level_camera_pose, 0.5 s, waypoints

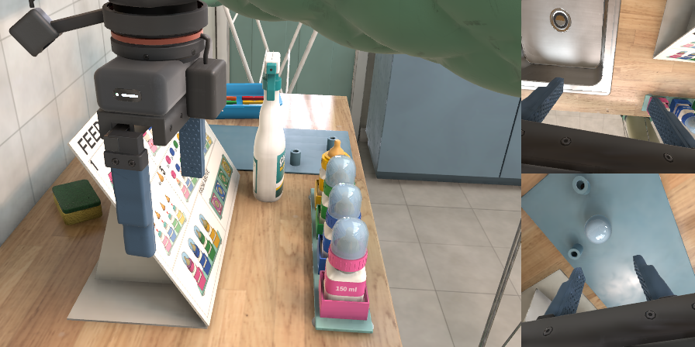R -207 405 1078, 1 100 -1, 39 0 92, 64. L -69 223 369, 0 100 0, 20 0 98, 110. Base. Camera 1430, 1 48 88, 100 -2 0
R448601519501600499539500592064 L483556342500600500520500598110 B500500500

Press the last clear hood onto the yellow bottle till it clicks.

R439611521500600500538500592064
